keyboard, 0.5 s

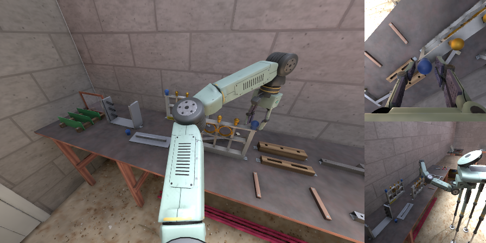R 333 319 453, 0 100 0, -53 0 85, 46. Base. Head 4 35. Camera 559, 0 57 82, 100 0 0

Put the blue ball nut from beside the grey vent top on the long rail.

> a59 r53 w13 i3 q7 l1 z12
